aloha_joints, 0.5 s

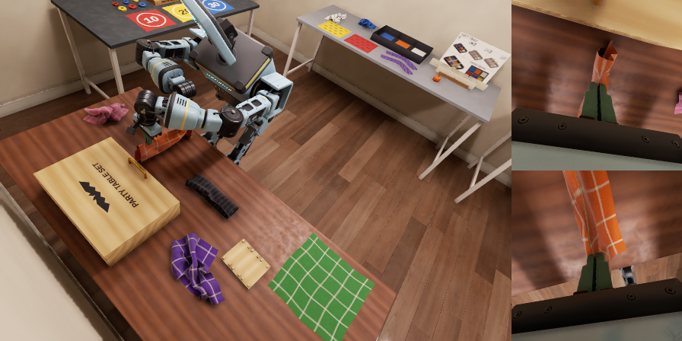R joints 139 2 -91 88 104 -96 87, 461 52 108, 0 -10 -99, -1 -99 10, 2. L joints 132 10 -81 58 94 -97 49, 639 52 129, 0 -10 -99, 0 -99 10, 2. Torso joints 271. Base. Camera 1076 791 1005, -58 -29 -76, -63 75 19
[2.312, 0.168, -1.421, 1.004, 1.649, -1.701, 0.858, 0.02, 2.431, 0.029, -1.584, 1.528, 1.808, -1.676, 1.511, 0.02, 0.271, 0.000, 0.000, 0.000]

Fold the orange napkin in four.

[2.263, 0.277, -1.458, 1.106, 1.603, -1.693, 0.838, 0.00, 2.380, -0.076, -1.606, 1.427, 1.763, -1.584, 1.513, 0.00, 0.273, 0.000, 0.000, 0.000]
